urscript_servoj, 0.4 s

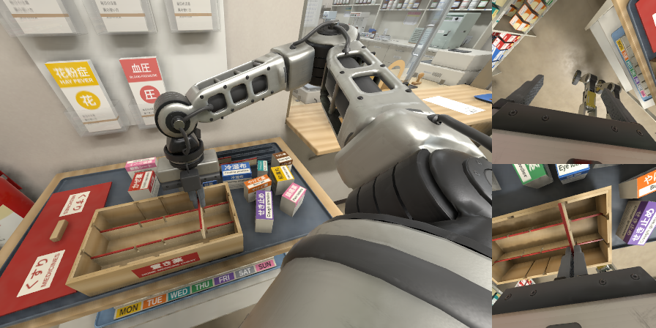R joints 110 48 -113 121 -79 76 -82, 356 -171 130, -6 3 -100, -50 -87 0, 3. L joints -2 87 19 131 99 -104 52, 289 350 196, 0 0 -100, 17 -99 0, 110. Torso joints 384. Base. Head -46 41. Camera 99 -61 466, 53 -55 -65, -72 -69 0
servoj([1.9219, 0.8432, -1.9795, 2.1152, -1.3715, 1.3267, -1.4300]) # right
rq_move(248) # right
servoj([-0.0330, 1.5246, 0.3256, 2.2880, 1.7306, -1.8236, 0.9018]) # left
rq_move(0) # left
set_torso([0.384])
set_base([0.000, 0.000, 0.0000])
set_head([-0.8035, 0.7102])

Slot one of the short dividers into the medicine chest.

servoj([1.8908, 0.8378, -1.9972, 2.1083, -1.4153, 1.3033, -1.4265]) # right
rq_move(254) # right
servoj([-0.0331, 1.5255, 0.3250, 2.2875, 1.7307, -1.8225, 0.9014]) # left
